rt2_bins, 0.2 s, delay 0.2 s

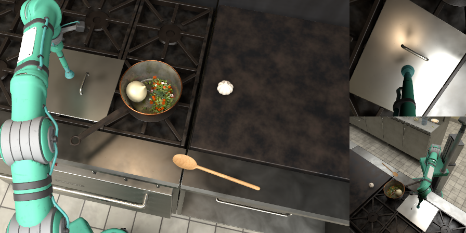R 375 628 56, 0 -1 -100, -11 -99 1, 40. Camera 303 -109 1134, 25 34 -91, 84 -54 2

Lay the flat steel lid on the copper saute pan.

0 128 128 128 128 128 128 0
